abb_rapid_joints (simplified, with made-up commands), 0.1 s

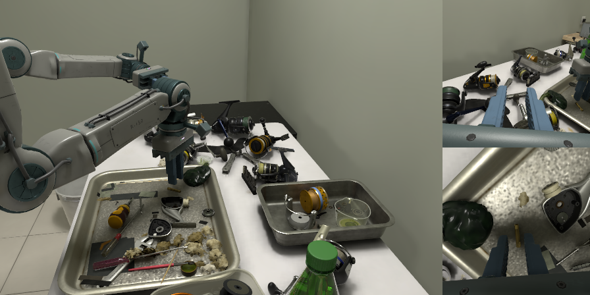R joints -1 5 100 5 -99 81, 445 -274 45, 0 0 -100, -98 -18 0, 20. L joints 34 -9 46 73 -82 81, 665 -74 187, -1 -98 -17, -100 1 0, 24. Torso joints 876. Camera -113 -814 490, 73 53 -43, 58 -81 0
T_ROB_R: MoveAbsJ [-0.7,5.2,99.9,5.2,-99.3,80.6], v10, fine, tool0;
T_ROB_R: g_MoveTo 19.8;
T_ROB_L: MoveAbsJ [34.3,-9.2,45.8,73.5,-82.5,81.4], v10, fine, tool0;
T_ROB_L: g_MoveTo 23.8;
Set_torso [876.5];

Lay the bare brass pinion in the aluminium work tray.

T_ROB_R: MoveAbsJ [4.7,5.3,100.2,5.4,-105.1,80.7], v300, fine, tool0;
T_ROB_L: MoveAbsJ [34.5,-9.2,45.4,73.5,-82.4,81.3], v20, fine, tool0;
